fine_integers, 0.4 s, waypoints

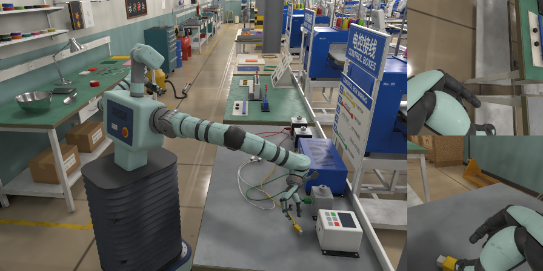R 187 -783 55, -24 -57 -79, -92 39 0, 16, tips 13 19 105, 13 60 105, 6 36 62. L 497 399 226, 27 -93 -25, -51 -36 78, 16, tips 13 -19 104, 13 -60 105, 5 -37 62. Base. Camera -672 -1217 815, 62 66 -42, 72 -70 -3
18726,-78297,5496,14037,-21235,4808,1601,1282,1935,10455,1302,5950,10527,563,3643,6205,49743,39860,22571,18436,-3239,6409,1648,1290,-1908,10431,1314,-5980,10547,496,-3651,6209,0,0,0

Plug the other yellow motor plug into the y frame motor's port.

18606,-79854,2096,14066,-21195,4863,1585,1294,1976,10444,1299,5955,10525,479,3699,6224,49737,39777,22486,18431,-3237,6409,1570,1320,-1927,10467,1308,-5959,10543,478,-3702,6158,10,-2,7
